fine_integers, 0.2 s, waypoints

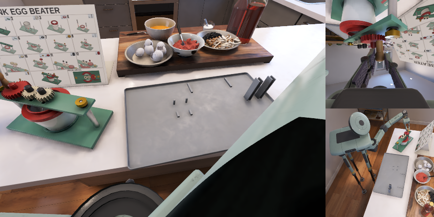R 749 105 192, -15 -93 -34, 99 -16 1, 23. Base. Head -40 50. Camera 214 -49 428, 49 -41 -77, -64 -76 0
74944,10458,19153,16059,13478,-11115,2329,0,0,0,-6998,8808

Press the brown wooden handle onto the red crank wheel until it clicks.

74879,10382,19553,16197,13607,-11136,0,-1,-2,0,-6990,8807
